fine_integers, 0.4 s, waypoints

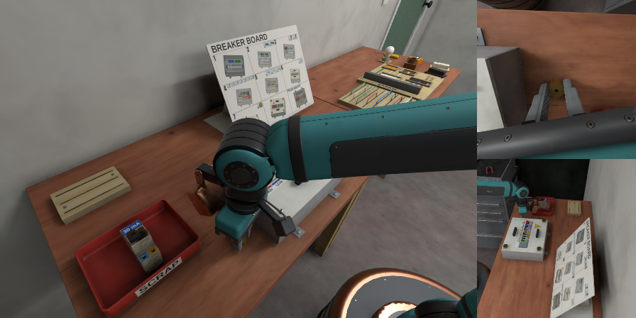R 585 128 16, 0 0 -100, 9 100 0, 24. Base. Camera 488 373 460, 31 -69 -66, -90 -43 3
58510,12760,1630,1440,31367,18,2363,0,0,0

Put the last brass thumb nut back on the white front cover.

58572,12746,4202,962,31403,7,0,8,11,1
